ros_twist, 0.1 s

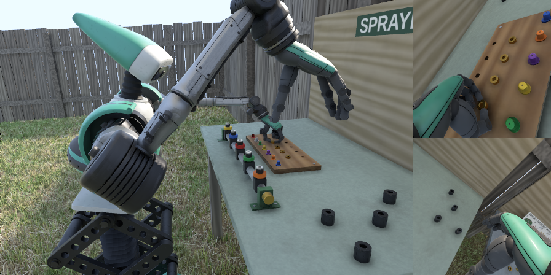R 453 -397 355, 1 0 -100, 100 0 1, 96, tips 15 -12 123, 21 106 124, 4 106 125, -13 107 122, -28 104 102. L 661 361 22, 0 0 -100, -80 60 0, 7, tips 18 -30 106, 18 -61 108, 6 -43 71, -10 -40 62, -21 -40 56. Base. Camera 217 -891 485, 9 95 -31, 99 -11 -5

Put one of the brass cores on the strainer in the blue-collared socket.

right_twist: {linear: {x: 0.000, y: 0.000, z: 0.000}, angular: {x: 0.00, y: 0.00, z: 0.00}}
right_gripper: {position: 0.096}
right_thumb: {thumb_x: 0.000, thumb_y: 0.000, thumb_z: 0.000}
right_index: {index_x: 0.000, index_y: 0.000, index_z: 0.000}
right_middle: {middle_x: 0.000, middle_y: 0.000, middle_z: 0.000}
right_ring: {ring_x: 0.000, ring_y: 0.000, ring_z: 0.000}
right_little: {little_x: 0.000, little_y: 0.000, little_z: 0.000}
left_twist: {linear: {x: -0.133, y: -0.014, z: 0.100}, angular: {x: 0.00, y: 0.00, z: 0.00}}
left_gripper: {position: 0.000}
left_thumb: {thumb_x: 0.000, thumb_y: 0.000, thumb_z: 0.000}
left_index: {index_x: 0.000, index_y: 0.000, index_z: 0.000}
left_middle: {middle_x: 0.000, middle_y: 0.000, middle_z: 0.000}
left_ring: {ring_x: 0.000, ring_y: 0.000, ring_z: 0.000}
left_little: {little_x: 0.000, little_y: 0.000, little_z: 0.000}
cmd_vel: {linear: {x: 0.000, y: 0.000}, angular: {z: 0.00}}
